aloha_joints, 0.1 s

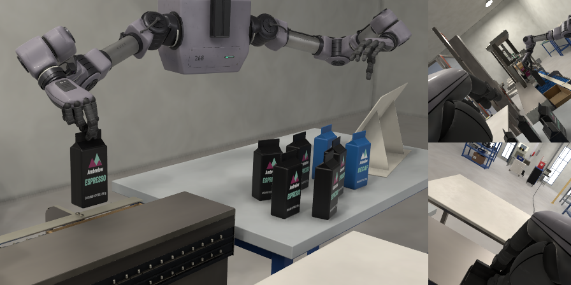R joints 41 59 65 81 -81 -33, 548 -623 1048, 13 20 -97, 94 28 19, 0, tips 14 40 124, 21 52 126, 5 52 124, -12 43 56, -28 40 51. L joints 23 73 106 138 -72 -53, 452 331 1154, 15 -55 -82, -21 80 -57, 96, tips 15 12 123, 26 -106 124, 5 -106 125, -16 -106 122, -40 -102 103. Torso joints 426. Base. Camera 1784 -1059 1354, -82 51 -24, 52 85 3
[0.404, 1.271, 1.843, 2.407, -1.263, -0.927, 1.00, 0.015, 0.012, 0.123, 0.026, -0.106, 0.124, 0.005, -0.106, 0.125, -0.016, -0.106, 0.122, -0.040, -0.102, 0.103, 0.712, 1.030, 1.135, 1.421, -1.417, -0.568, 0.00, 0.014, 0.040, 0.124, 0.021, 0.052, 0.126, 0.005, 0.052, 0.124, -0.012, 0.043, 0.056, -0.028, 0.040, 0.051, 0.426, 0.000, 0.000, 0.000]

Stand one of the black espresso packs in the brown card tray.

[0.406, 1.268, 1.843, 2.404, -1.264, -0.925, 1.00, 0.016, 0.012, 0.123, 0.026, -0.105, 0.125, 0.005, -0.106, 0.125, -0.016, -0.107, 0.122, -0.040, -0.102, 0.103, 0.639, 1.002, 1.090, 1.437, -1.336, -0.645, 0.00, 0.021, 0.075, 0.104, 0.019, 0.031, 0.116, 0.005, 0.036, 0.115, -0.012, 0.043, 0.056, -0.028, 0.040, 0.051, 0.427, 0.000, 0.000, 0.000]
